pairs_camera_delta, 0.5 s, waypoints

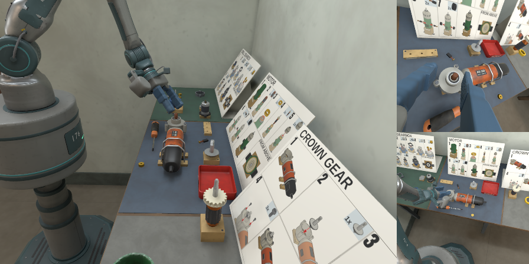R -106 -89 950, 54 84 -2, -47 29 -83, 53. Base. Camera 513, 4 -88 -48

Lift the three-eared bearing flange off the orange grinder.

position x=+15 y=+34 z=+3 rotation rx=+0.4 ry=+0.1 rz=-0.1 | base forward=+0 left=+0 turn_left=+0.0
